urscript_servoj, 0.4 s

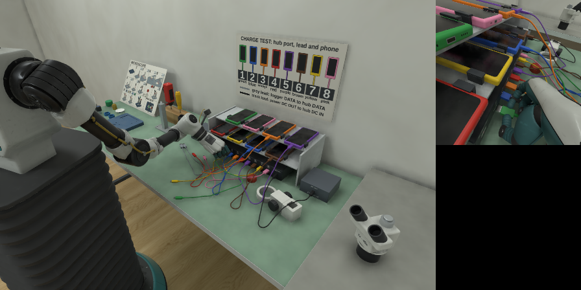R joints 27 3 56 -43 -76 125, 546 -392 770, 40 -17 -90, -33 -94 3, 5, tips 18 33 106, 19 59 108, 6 45 62, -10 43 56, -22 41 51. Torso joints 359. Base. Camera -380 -785 1442, 78 35 -52, 39 -92 -4
servoj([0.4795, 0.0583, 0.9802, -0.7491, -1.3242, 2.1831])
rq_move(243)
set_thumb([0.018, 0.033, 0.106])
set_index([0.019, 0.059, 0.108])
set_middle([0.006, 0.045, 0.062])
set_ring([-0.010, 0.043, 0.056])
set_little([-0.022, 0.041, 0.051])
set_torso([0.359])
set_base([0.000, 0.000, 0.0000])

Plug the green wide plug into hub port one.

servoj([0.5043, 0.0622, 0.9381, -0.7484, -1.3099, 2.1910])
rq_move(255)
set_thumb([0.020, 0.049, 0.097])
set_index([0.021, 0.043, 0.098])
set_ring([-0.010, 0.043, 0.055])
set_little([-0.021, 0.041, 0.051])
set_base([0.000, 0.000, 0.0001])
